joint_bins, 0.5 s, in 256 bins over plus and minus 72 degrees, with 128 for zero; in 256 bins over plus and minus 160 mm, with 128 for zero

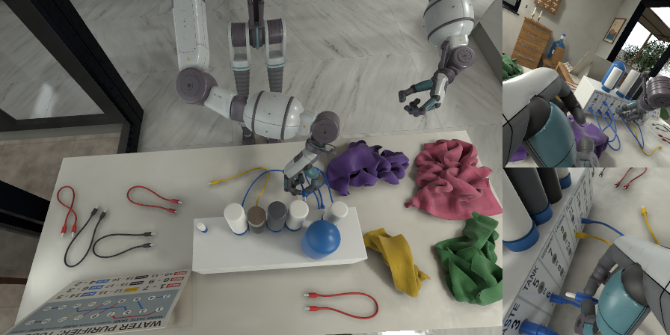R joints 65 6 -76 79 20 -103 168, 741 107 86, 53 23 -82, 0 -96 -28, 0, tips 25 42 133, 27 70 136, 9 56 78. L joints -26 66 17 97 -24 46 143, 478 482 190, 8 -90 -43, -98 0 -18, 12, tips 24 -35 133, 26 -81 135, 8 -55 93. Torso joints 553. Base. Camera 1049 -53 970, -43 -2 -90, 6 100 -5

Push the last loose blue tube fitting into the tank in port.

130 127 129 123 131 130 125 1 127 122 132 127 134 132 128 128 128 128 128 127 128 128 128 128 26 128 128 128 128 128 128 128 128 128 128 128 128 128
